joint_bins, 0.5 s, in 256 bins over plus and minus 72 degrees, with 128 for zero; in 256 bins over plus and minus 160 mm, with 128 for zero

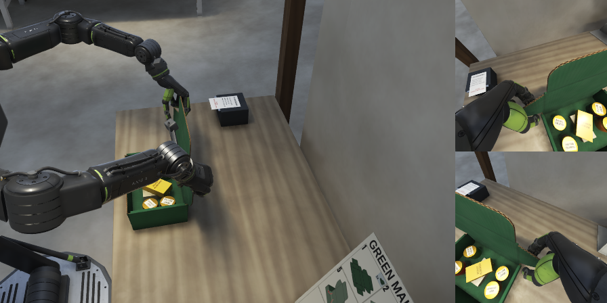R joints 100 36 -116 76 113 -44 36, 586 -140 191, -30 40 -87, 95 12 -28, 25, tips 15 27 124, 24 65 125, 6 68 125, -10 40 65, -22 39 59. L joints 87 45 -93 83 89 -54 51, 580 168 192, -24 -43 -87, -96 -3 27, 20, tips 15 -29 124, 23 -64 125, 6 -64 125, -10 -40 65, -21 -39 59. Torso joints 447. Base. Camera 529 -906 989, 16 73 -67, 98 -20 1

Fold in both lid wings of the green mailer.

128 128 128 128 128 128 128 38 128 133 128 128 129 128 128 122 128 128 128 128 128 128 128 128 128 128 128 128 128 128 19 128 122 128 128 136 128 128 129 128 128 128 128 128 128 128 128 128 128 128
